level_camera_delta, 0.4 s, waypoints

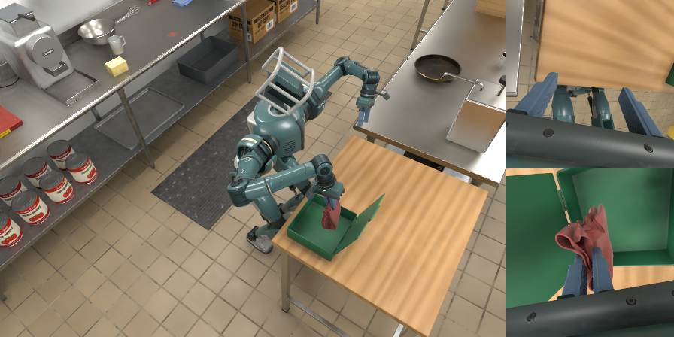R 223 1170 780, 23 96 -17, -77 29 57, 9. L 447 1219 1284, -10 89 -44, -52 -43 -74, 80. Base. Camera 1368, -5 76 64, 100 7 0

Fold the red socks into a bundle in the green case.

R517500486500500500496 B478502500
